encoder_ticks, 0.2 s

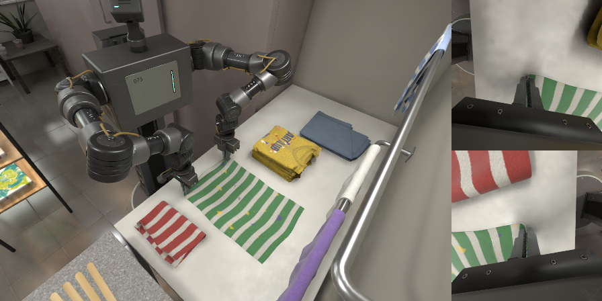R joints 97 10 -112 118 -69 -6 98, 414 -85 833, 5 1 -100, -99 -14 -5, 5. L joints 101 19 -121 131 -63 -11 115, 384 162 833, 4 0 -100, 99 14 5, 5. Torso joints 687. Base. Camera 919 -364 1649, -50 49 -72, 67 74 4
3151,2162,770,3395,1267,1975,3165,5,3200,2262,675,3536,1327,1922,3360,5,687,0,0,2048

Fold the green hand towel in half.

3161,2162,777,3404,1263,1985,3174,6,3213,2264,681,3549,1323,1934,3371,6,687,0,0,2048
